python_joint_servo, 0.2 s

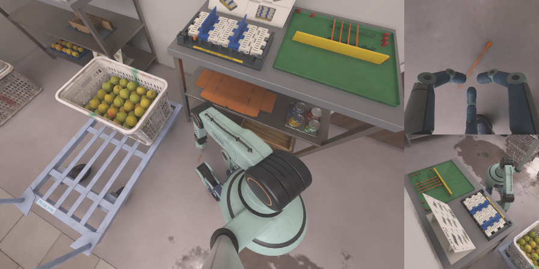R joints 1 95 72 6 0 139, 363 -6 106, 0 0 -100, -83 -56 1, 23, tips 0 -19 132, 17 10 133, -17 10 132. Torso joints 17. Base. Head -34 68. Camera 71 178 1237, 32 -21 -92, -55 -83 0
arm.servo_j([0.010, 1.651, 1.253, 0.108, -0.004, 2.423])
arm.gripper.move(0.023)
arm.move_thumb(0.000, -0.019, 0.132)
arm.move_index(0.017, 0.010, 0.133)
arm.move_middle(-0.017, 0.010, 0.132)
torso.move(0.017)
base.move(0.000, 0.000, 0.000)
head.move(-0.588, 1.181)

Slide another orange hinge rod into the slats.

arm.servo_j([0.014, 1.719, 1.186, 0.083, -0.005, 2.454])
arm.gripper.move(0.024)
arm.move_thumb(0.000, -0.020, 0.132)
arm.move_index(0.017, 0.010, 0.132)
head.move(-0.586, 1.180)
